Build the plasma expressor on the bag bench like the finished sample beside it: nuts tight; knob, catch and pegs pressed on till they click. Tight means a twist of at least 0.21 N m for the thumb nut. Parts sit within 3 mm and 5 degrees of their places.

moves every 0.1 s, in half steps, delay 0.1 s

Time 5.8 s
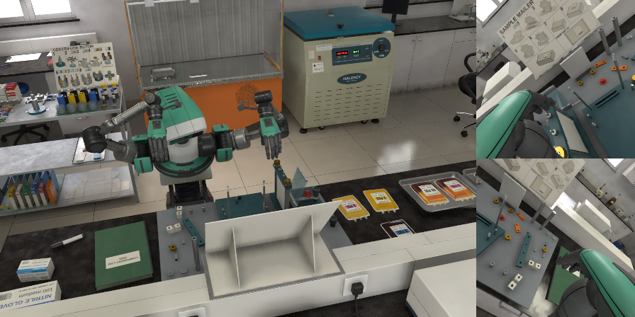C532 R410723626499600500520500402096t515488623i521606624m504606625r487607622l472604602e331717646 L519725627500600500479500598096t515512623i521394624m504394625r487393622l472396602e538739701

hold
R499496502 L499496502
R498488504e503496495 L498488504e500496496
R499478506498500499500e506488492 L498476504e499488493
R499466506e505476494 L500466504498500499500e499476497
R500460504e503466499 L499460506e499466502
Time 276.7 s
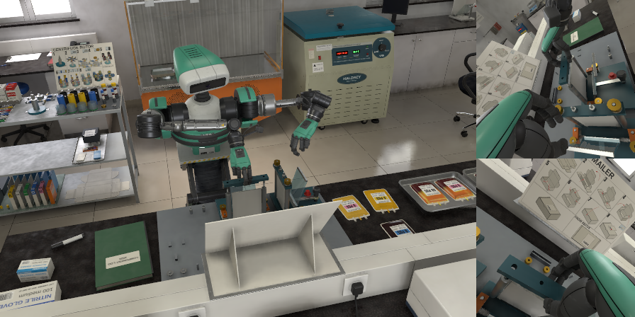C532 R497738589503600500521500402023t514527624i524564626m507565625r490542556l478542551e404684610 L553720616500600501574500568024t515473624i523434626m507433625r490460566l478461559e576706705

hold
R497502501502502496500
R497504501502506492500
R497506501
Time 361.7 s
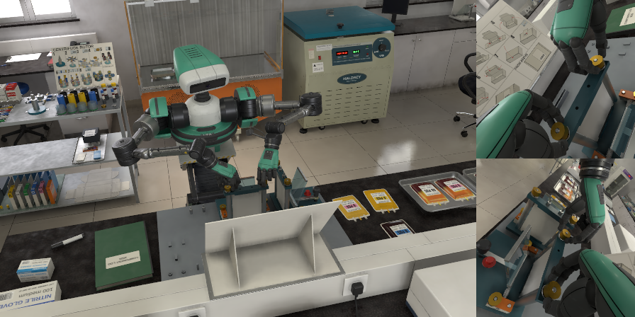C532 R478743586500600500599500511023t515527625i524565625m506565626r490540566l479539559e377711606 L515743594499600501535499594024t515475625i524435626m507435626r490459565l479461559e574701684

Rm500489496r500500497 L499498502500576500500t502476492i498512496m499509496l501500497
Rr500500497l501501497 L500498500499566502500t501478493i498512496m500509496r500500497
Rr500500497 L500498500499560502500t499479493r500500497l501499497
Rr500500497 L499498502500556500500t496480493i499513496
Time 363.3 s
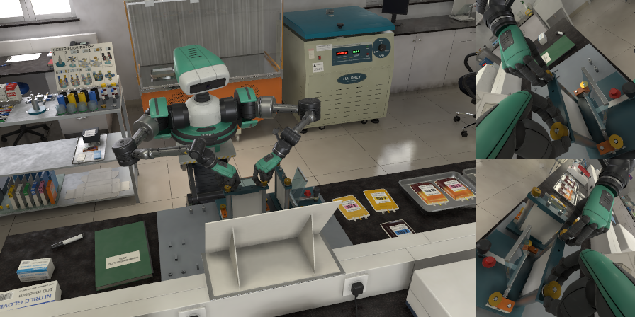C532 R478743586500600500599500511021t515528624i523564625m506564625r490542556l478542551e377711606 L515743594500600502593500536021t521472624i525436625m505436625r491459557l478459552e571704675

L501498503498412499500t500502500i500497500m500498500
Rt500518495m500492497 L499500502500412500500t500503500i500496500m500496500
L500500500500412500500i500497500m500497499
R501500498500510500500 L501500498500420500500t494496500i499505500m501503500r500501509l501502507e502488513
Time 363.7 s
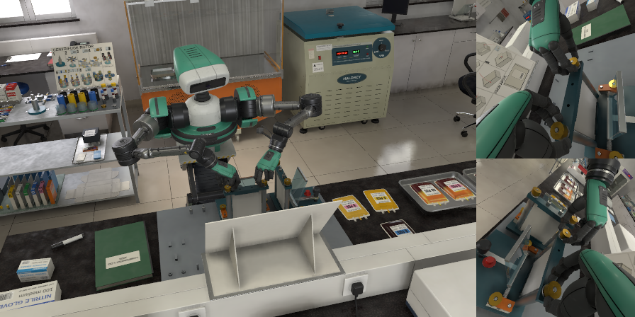C532 R478743586500600500599500511021t515529624i524564625m506564625r490543556l478542551e377711607 L515743595500600502558499582027t521475624i525431625m505433625r491459557l478459552e573702683

R500500500500542500500 L498498499497450501500i499505500m501503501
R500498500500572500500t501520493i499491497m499491496 L498498499500480500500i499506500
R500500500500580500500t502522493m499490496 L500500500t499500500i500506500m500504500
R501498498498572499500t505521493m499489495 Lt500498499i500502499m500501499
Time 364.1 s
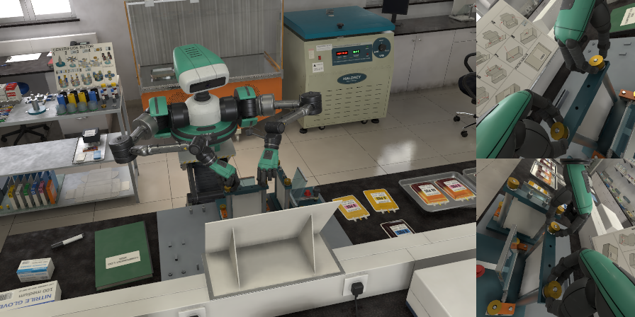C532 R478743586499600501598501479019t511530624i524563625m506565625r490543556l478542551e374709607 L515743595499600501531499595023t515472625i524435626m506435626r491460566l479461559e574700685

R500498496498562499500t508521493m500488495 Lt500489497i499505498m500505498r500500498l500500499
R500498496500558500500t510521493 Lt501480494i498508497m500508497r500500497l500500497
R499498497500556500500e518478496 Lt502476492i498511496m500510496
R499498497500550500500t513521493i497492497 Lr499500497l501500497
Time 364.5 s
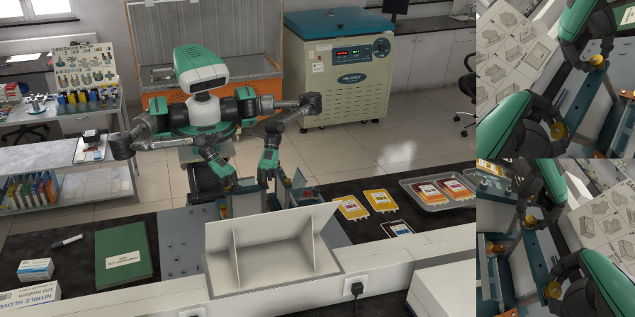C532 R479743586500600500581500441018t508530623i525562625m507565625r490543556l478542551e374705608 L515743595499600501531499595020t516471624i524436625m506436625r491460564l479461557e574700684

R499498497500532500500 Li498512496r499500497l501499498
Rt515521493 Ll501499498
Rt516522493 Lr500500497l500500498
hold
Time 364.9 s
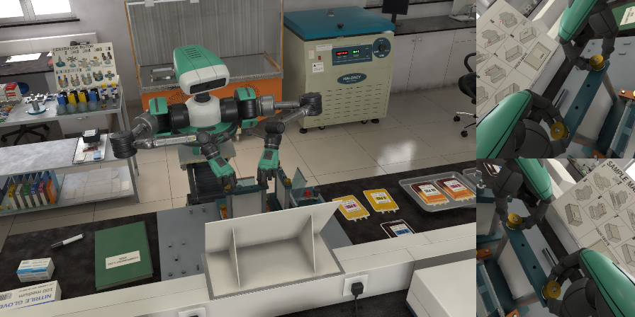C532 R478743585501600500569500427018t509530623i524563625m507563625r490543556l478542551e376703607 L515743595499600501531499595019t516471624i524436625m506436625r490460561l479460555e574701684

Rt513520494m499491497 Lr500499497l500500498
Rt506509498i499496499m499496499
Rt499500500i500501500m500501500
R501498503500476500500t500499500 Lr500499498l500499499
R501500503499442502500t501498500i500502500m501502500
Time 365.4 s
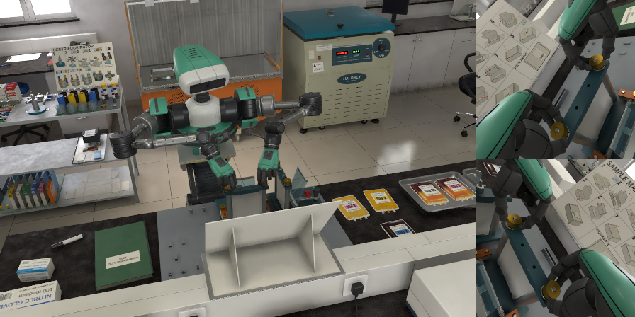C532 R478743586500600500569500428021t508529624i524565625m506564625r490543556l478542551e376703607 L515743595499600501531499595019t516471624i524436625m506436625r490459558l479460552e574701684

R499500502502418501500t501498500i500502500m501502500
R500500500502412501500t501497500i500504500m500504500 Lr500499499l500499499
R500500500500410500500i500502500
R500500500498410499500t506502500i499500500m499500500r500498505l500498504e524524492
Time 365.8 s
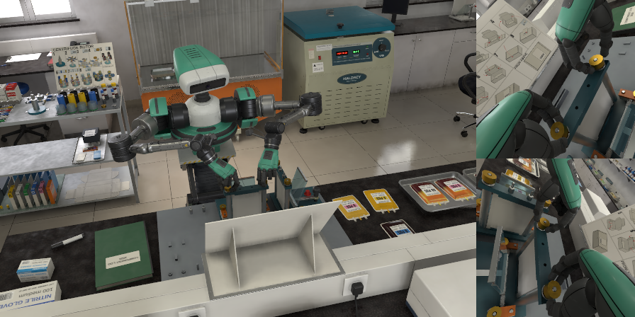C532 R478743586499600501596501474027t510526624i524568625m507568625r490543556l478542551e373707608 L515743595499600501531499595019t516471624i524436625m506436625r490458556l478459551e574701684

R500500500501434498500t505505500i500496500m500496500r500497510l501497509 L500500500500526500500e502498501
R500500500501466498500 L500500500500560500500
R500500500t501499500i500496500m500495500 L500500500499580502500
R500500500500500500500i500496500m500495500 L499500502499576502500t498478493
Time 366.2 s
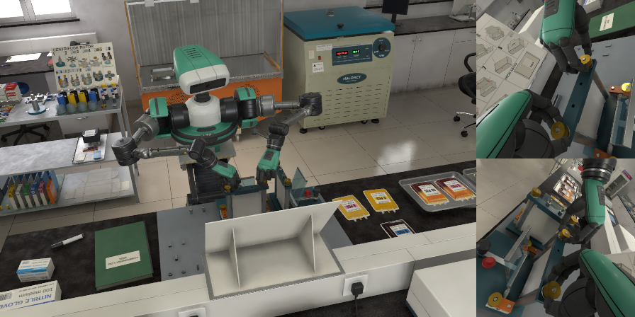C532 R478743586500600500599500512023t514527624i524565625m507565625r490540565l479538559e377710606 L516743594500600502553499585019t520471624i523436625m506438624r490458556l478458551e574701684

Rt501499500i500496500m500501500 L496498503499568502500
Rt501507499i499499500m500498499l500501499 L495498504500562500500t491479493i499514496m500506498e492500471
Rt501517496i499496498m500495497r500500498l500500498 L496498503500558500500t489480493m500507497
Rt501518495i499495498m499493497r500500497l501500497 L500500500500554500500
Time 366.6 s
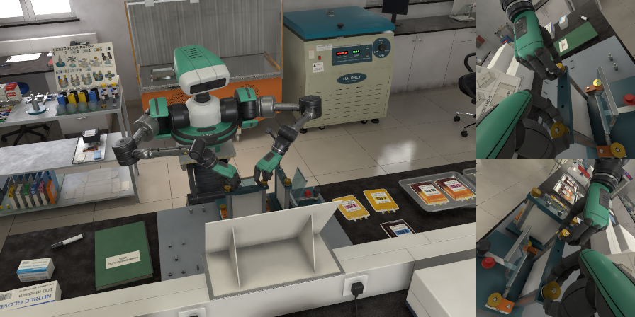C532 R479743586500600500599500511022t515527624i524564626m506564625r490540566l479539559e377711606 L515743594499600501585500553017t524469624i523436625m505438625r490458556l478458551e573702679

Ri499493498m499492497l501500497 L499500502500540500500t487480493m501508497
Rt501515496r500500497 L499500502500522500500
Rt502516496i498491498m500491497r500500497l501500497 Lt486479492i499512496m501506497
Rt502518495i498491497
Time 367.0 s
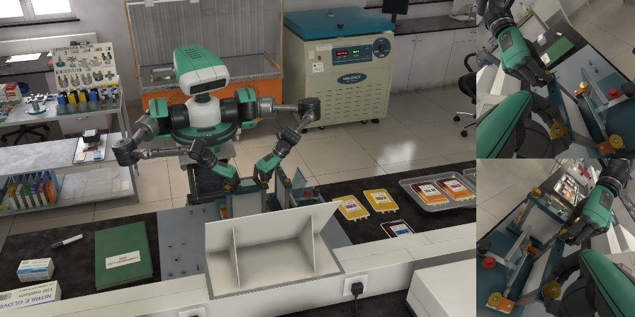C532 R478743586500600501599500511020t514529624i524564625m506564625r490540562l479539556e377711606 L515743595499600502595500532017t522470624i524437625m506437625r490458556l478458551e571703674

Rm500490496r500500497l500500498 L501500498i499509497m500509496
Rt502519494i499491497l500500498 Lt493487496i499506499m500507498
Rt502520494r500501497 Lt498497499i499501500m500502500
L501500498498490499500t500501500i500499500m500499500
Rt502521493i498491497m500490496l500501499 L501500498499460497500t500502500i500498500m500499500
Ri498490497r499501499 L503500499501428498500i500498500m500498500e514490546
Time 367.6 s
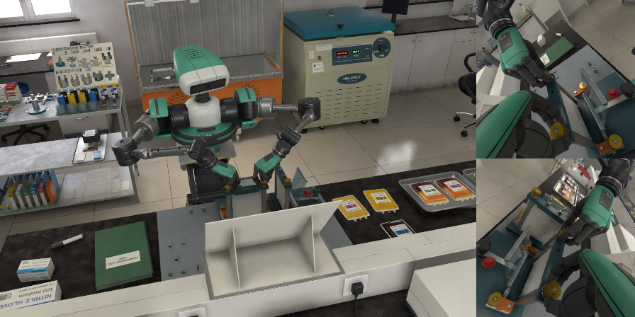C532 R478743586500600501599500511020t514529624i524563625m506563625r491540558l479539553e377711606 L515743595499600501594500534019t522471624i524437625m505436625r490458556l478458551e571703675

Rl500501499 L503500499500412500500t499502500i500497500m500498500
Rm499489496r499501499l500501499 L502498501500410500500t499504500i500496500m500496500
L500500500500410500500m500497500
R500500500500512500500 L498498499500420500500t494496500i499504500m501504500r500502510l501503509
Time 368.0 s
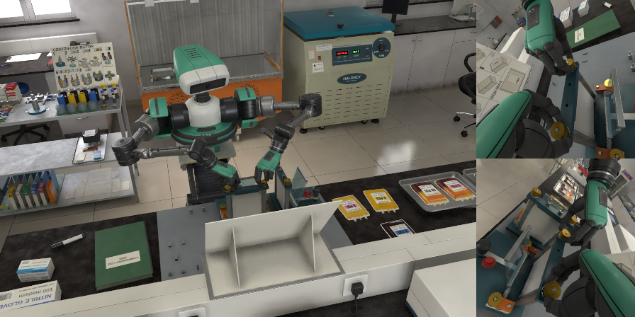C532 R478743586500600500599500511020t514529624i524563625m506563625r490541557l479540552e377711606 L515743595500600502564499577026t521474624i525433625m505433625r490458556l478458551e573701683

R500500500499544502500t502521493r500502499l500501499 L498500499497450501500t494495500m501505500
R500500500499572502500 L500498500498480499500i499505500
R500498500498578499500 Lt499498500i500501500m500501500
R499500497498572499500t508521494m500488495e488468505 Lt500490497i499505498m500505498r500500499l500499499
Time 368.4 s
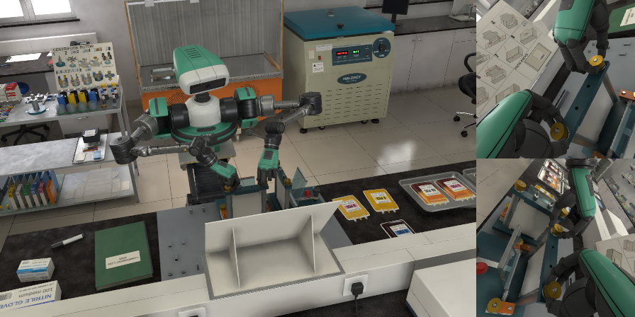C532 R478743586499600500599501486019t510529624i524562625m506564626r490543556l478542551e374708607 L515743595499600500531500595023t516473625i524435626m506435626r490460565l479461559e574700685

R498500495500564500500t512521493i498492497m499487494 Lt501482494i498510497m499509496r500500497l501500497
R498498499500558500500 L500500500t502477492i498512496m499511495l501500497
R500498500500556500500t514521493i498490496 Lr500500497l501500497
R500498500500550500500 Li498512496r500500497
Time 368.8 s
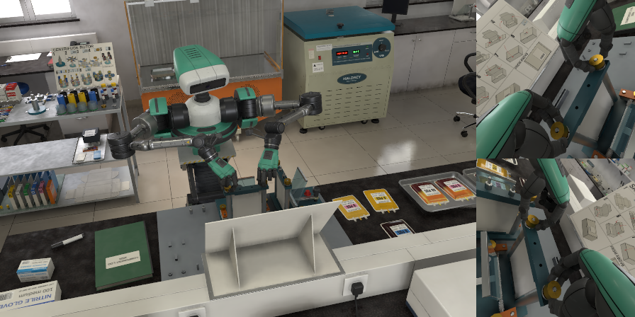C532 R478743586500600500583500445018t508530623i524562625m506564625r490543556l478542551e373703608 L515743595499600501531499595020t516471624i524436625m506436625r490460563l479461557e574700685

R499498497500532500500 Lm500510496l500500498
Rt515521494m500487495 Lr500500497l500500498
hold
Lr500499497l500499498
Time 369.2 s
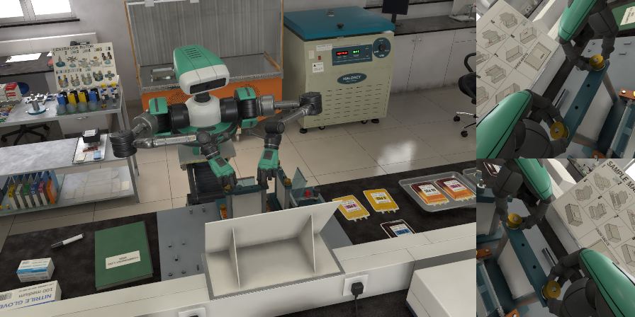C532 R478743585500600500569500427018t509530623i525563625m505562624r490543556l478542551e376702607 L515743595499600501531499595019t516471624i524436625m506436625r490460560l479461555e574700685

Rt512519494m500492497 Lt502480494i499510497m500509497r500500498
Rt506509498i498495499m500496499 Lt501491498i499505499m500504499r500500499
Rt500500499i500501500m499500500 Lt500501500i499500500m500499500r500501501l500501501
Rt500499500m500501500 Li500499500
Rt501498500i500502500m500502500 Lt500501500i500498500m500498500r500500501
Rt501498500i500502500m500502499 Lt500501500i500498500m500498500
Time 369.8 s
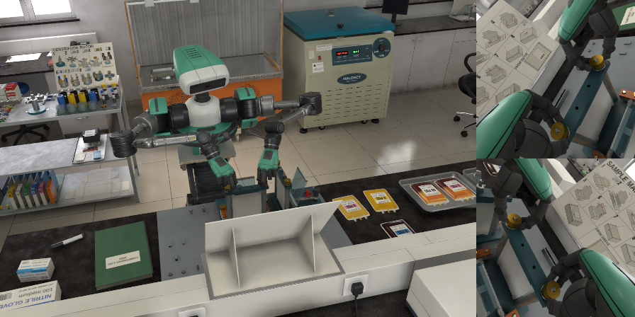C532 R478743585500600500569500427021t509528623i525564625m505563625r490543556l478542551e376702607 L515743594499600501531499595023t516473625i523435625m506435625r491460559l479461553e574700685

Rt501497500i500504500m500504499 Lt500503500i500496500m500496500
Rt504494500i500505500m500507500r500498504l500499504 Lt499505500i500495500m500495500r500500503l500500503
Rt504496501m501506501r500499504l500499503 Lr500500504
Rt504498501i499503501m501503501r500498507l501498506 Lt499502500l501500503
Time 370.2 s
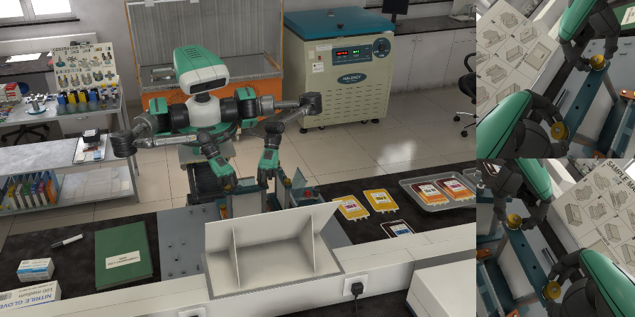C532 R478743586500600500569500427029t510524623i525568625m505568624r490542556l478541551e376702607 L515743594499600501531499595029t516476625i524431625m506431625r491460560l478461554e574700685

Ri499501500r500500504l500500503 Lm500499500r499499503
Rt502500500i499501500r500500504l500501503 Lr500500502l500500502
Rr500500502l500500502 Lr500500502l500500502
Rr500500502 Lr500500502
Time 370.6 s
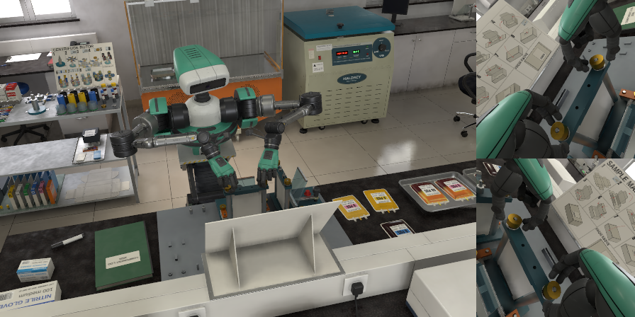C532 R478743586500600500569500427034t514522624i524571625m506571625r490541563l478541557e376702607 L515743594499600501531499595034t515478625i524429625m506429625r490460564l479461558e574700685

Ll500500501
Rr500499501l501500501
R500500500500490500500r500499501l501500501 Lt500499500
R500500500502456501500t500501500i500499500 L498498499
R499500502502426501500r500500501l500499501e478520504
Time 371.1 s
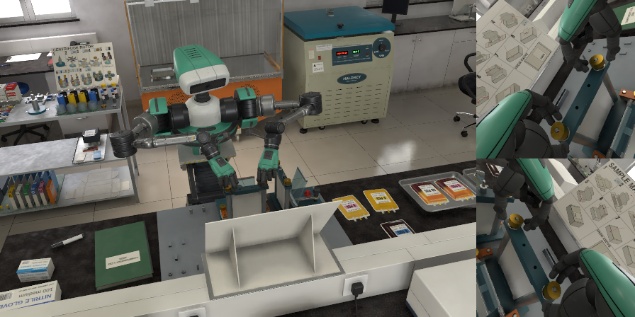C532 R479743586500600500572500431034t515522624i524571625m506571625r490540565l479540559e376702607 L515743594499600501531499595033t515477625i524429625m506429625r490460566l478461559e574700685

R498498499500410500500
R498498499501408498500
R501498498501410498500
R502500501501424498500t500503500i500497500m500496500 Lt500496500i500504500m500503500
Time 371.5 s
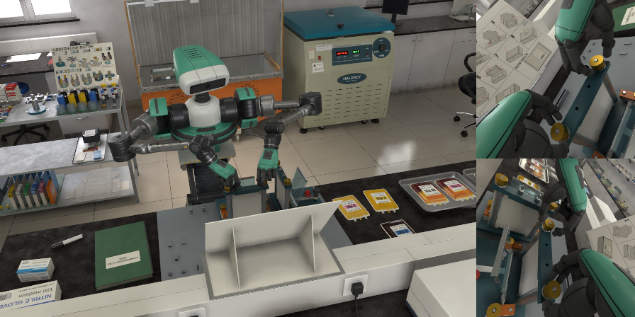C532 R478743586499600501599501483033t515523624i524570625m506571625r490540566l478539560e374707607 L515743594499600501531499595033t515477625i524429625m506429625r490460566l478461559e574700684

R502500501498454499500t500504500i500496500m500495500 Lt500495500i500505500m500504500
Rt500504500i500496500m500495500e507498499 Lt500495500i500505500m500504500
Rt500504500i500496500m500495500 L499498502t500499500i500505500m500504500
Rt500499500i500496500m500495500 L499498502500512500500i500505500m500504500
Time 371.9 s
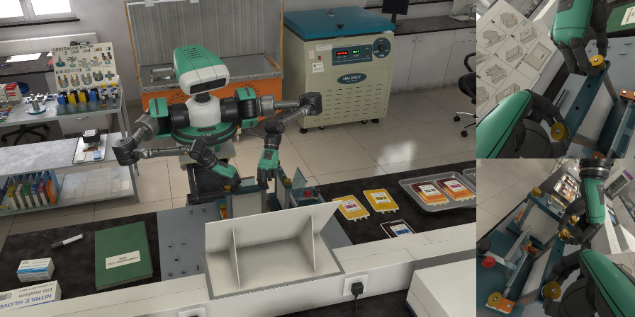C532 R479743586500600500599500511025t515526624i524566625m506566625r490540566l478539560e377710606 L515743594499600501531499595025t515474625i524434625m506433625r490460566l478461559e574700684

Ri500496500m500495500 L499500502500544500500i500505500m500504500
Ri500495500m500500499 L500500500500572500500t500497500i500502500m501500500
Rt501508498i499497499m500496498r500500499 L500500500499578502500t501486497i499506498m500505498r500500499l501499499
Rt502519495i499493497m499491496r500500497l501501498 L499500502499572502500t502476492i498512496m500509496r500500497l501500497e493502474
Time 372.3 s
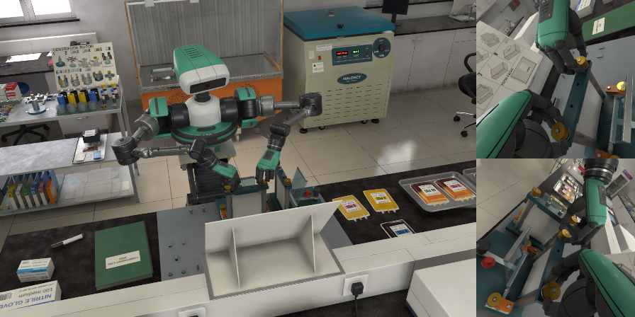C532 R479743586500600500599500511024t515525624i524563626m506564625r490540566l478539560e377710607 L515743594500600501560499580023t515474625i524435626m506435625r490460566l478461559e574701684

Rt502525492i498490496m499488495 L500500500500562500500t502471489i498515494m499512494
Rt502519495i499491497m500490496r500500497l501501497 L500498500500558500500m499511495r500500497l501500497
Rr500500497 L497498501500556500500i497517494m500512495r500500497l501499497
Rr500500497l500500498 L497498501500548500500t496473490m500511496
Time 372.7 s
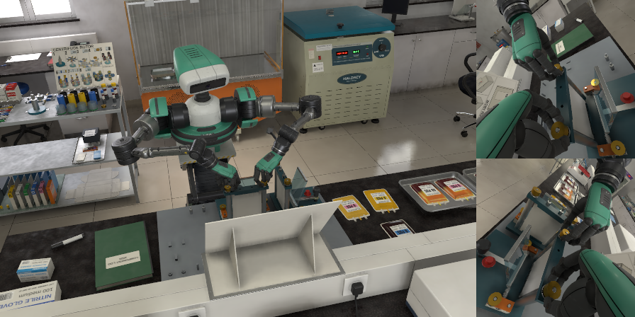C532 R479743586500600500599500511020t515528624i524562625m506563625r490540563l479540557e377710607 L516743594499600501587500549018t520470624i524436625m505438624r490460562l479461556e572702679

Rr500500497l500500498 L496498503500530500500r500500497l500500498
Lt492473490m501508497r500500497l500500498
Rr500501497l500501498 Lt490473489l500500498
hold
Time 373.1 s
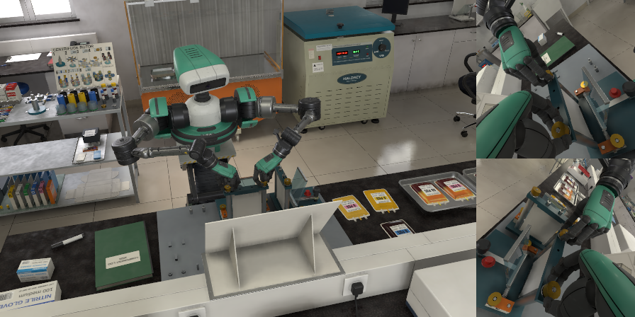C532 R479743585500600500599500511020t515528624i524562625m507563625r490540560l479540555e377710607 L516743594499600501594501533017t523470624i523435626m505440624r490460559l479460553e571703674

Rr500501497l500501498 Lt489473489i499518494r500499498l500499499
hold
Rr500501498l500501498 Lt487473489l500499499
R496498503 Li498517494r499499499l500499499
hold
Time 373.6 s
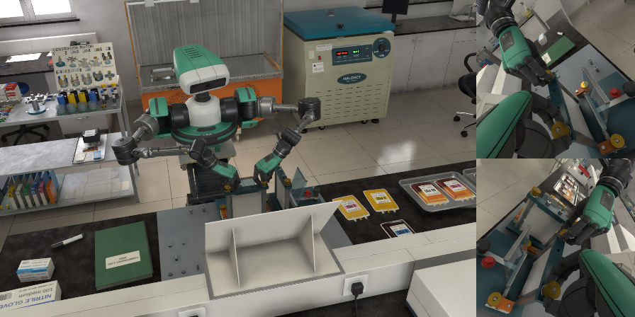C532 R479743586500600500599500511020t515528624i524562625m507563625r490542556l478542551e377710607 L515743594499600501594501533017t522470624i525436626m506439624r490459557l479459551e571703674

Rt501519494m499490496r499501499 Lt486473488r499499499
Rt501520494i498491497m499489496
Rt501519494m499490496 Lt485473489i496515495m500510496r500498499
Rt502522493i498489497m499488495 Li497512496
R499500502500526500500t503525491i498488496m499486494
